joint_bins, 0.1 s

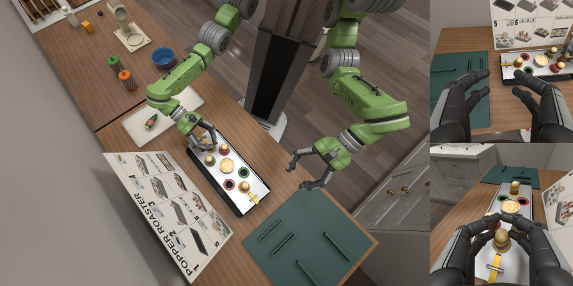R joints 11 -14 74 34 98 -115 40, 537 -64 973, 13 86 -49, 99 -15 0, 0, tips 18 -7 144, 18 7 142, -18 19 146, -18 -19 146. L joints 23 -37 88 70 70 -110 82, 542 236 1071, 61 -36 -71, -50 -86 0, 41, tips 18 29 146, 18 -28 146, -18 -29 146, -18 29 147. Torso joints 746. Base. Camera 769 95 1674, -32 -20 -93, -46 89 -3

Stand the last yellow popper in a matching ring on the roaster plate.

128 128 127 128 128 129 127 0 128 128 128 128 128 128 128 128 128 128 128 128 128 128 128 128 128 128 128 83 128 128 128 128 128 128 128 128 128 128 128 128 128 128 128 128
